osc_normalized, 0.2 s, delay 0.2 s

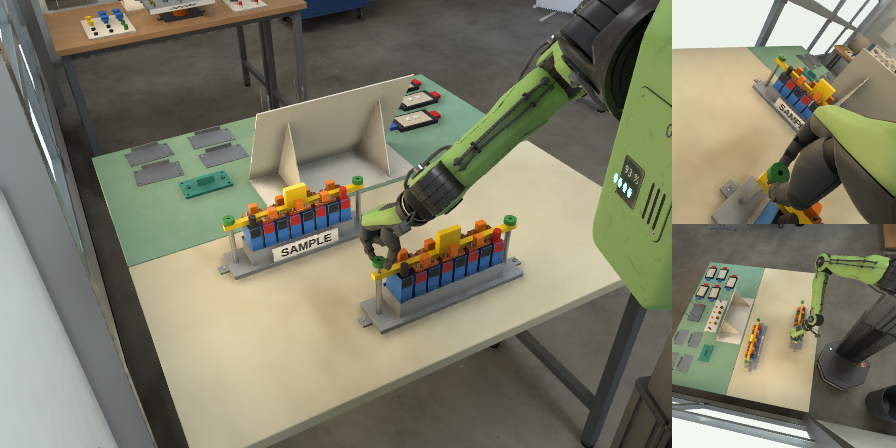R 267 -452 154, 1 1 -100, 60 -80 0, 11, tips 15 29 124, 15 65 125, 7 45 65, -10 42 59. Base. Camera 426 386 879, -8 -80 -60, -99 13 -4

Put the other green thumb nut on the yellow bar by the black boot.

[-0.001, -0.008, -0.018, 0.002, 0.001, 0.011, 1.00, 0.000, 0.000, 0.000, 0.000, 0.000, 0.000, 0.000, 0.000, 0.000, 0.000, 0.000, 0.000, 0.000, 0.000, 0.000]
